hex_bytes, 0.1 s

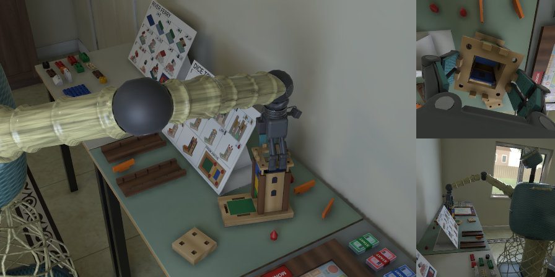R 168 931 1209, 0 100 1, 17 1 -99, 97. Base. Camera 1140, -1 58 81, 100 2 0

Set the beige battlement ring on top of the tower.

7FF7FE80F800800800373800800800
